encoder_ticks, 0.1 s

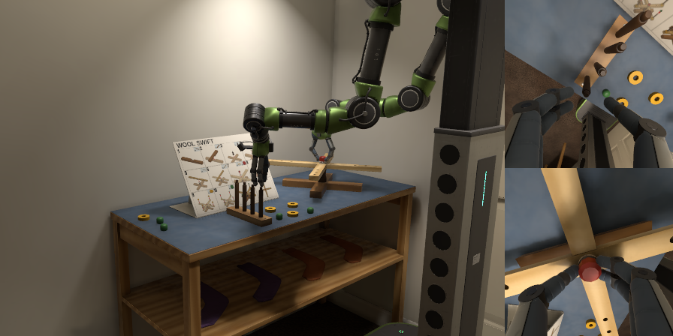R joints -13 15 72 9 -52 165, 589 -95 941, -8 -3 -100, -91 -41 8, 23, tips 0 -21 145, 12 19 146, -12 20 146. L joints 46 2 91 39 -102 80, 390 444 959, 0 0 -100, 51 -86 0, 43, tips 0 31 146, 12 -30 147, -12 -30 146. Torso joints 838. Base. Camera -817 1487 1351, 75 -62 -21, -64 -77 0
1904,2214,2870,2146,1452,3929,23,0,-21,145,12,19,146,-12,20,146,2575,2068,3079,2497,889,2954,43,0,31,146,12,-30,147,-12,-30,146,838,0,0,2048

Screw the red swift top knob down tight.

1907,2214,2872,2167,1445,3891,9,0,-19,145,12,18,146,-12,18,146,2575,2068,3079,2497,889,2954,43,0,31,146,12,-30,147,-12,-30,147,838,0,0,2048
